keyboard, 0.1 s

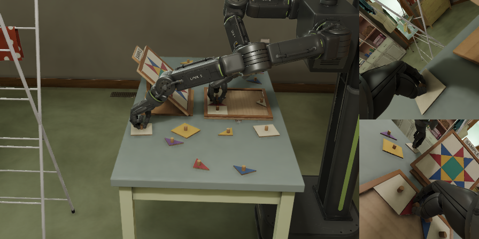R 150 770 1559, 0 100 1, -100 0 -9, 8, tips 12 28 105, 20 49 105, 6 48 106, -8 34 53, -18 33 48. L -134 776 1370, 0 100 1, 99 0 -12, 6, tips 13 -29 105, 21 -47 105, 5 -48 106, -8 -34 53, -18 -34 48. Base. Camera 797, 0 48 88, 100 0 0

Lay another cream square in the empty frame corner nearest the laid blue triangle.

R> z5 thumb 0 -1 0 index 0 1 0 middle 0 1 0 L> d5 r10 s2 e1 x6
